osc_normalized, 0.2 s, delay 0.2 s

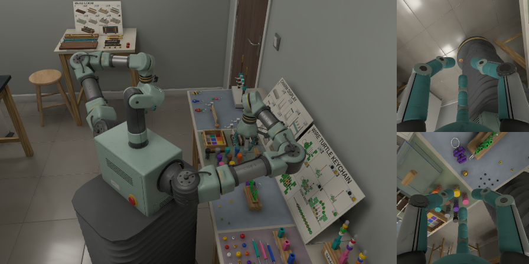R 455 -165 983, -6 -1 -100, -92 38 5, 36, tips 0 -26 147, 23 13 147, -22 13 147. L 327 317 1037, 0 0 -100, 76 -65 0, 32, tips 0 24 146, 21 -12 147, -21 -12 147. Base. Camera -470 -697 1867, 60 52 -61, 67 -74 3

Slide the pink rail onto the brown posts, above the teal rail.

[0.000, 0.000, 0.000, 0.000, 0.000, 0.000, 0.49, 0.000, 0.000, 0.000, 0.000, 0.000, 0.000, 0.000, 0.000, 0.000, 0.000, 0.000, 0.000, 0.000, 0.000, 0.000, 0.54, 0.000, 0.000, 0.000, 0.000, 0.000, 0.000, 0.000, 0.000, 0.000, -0.117, -0.164, 0.025]
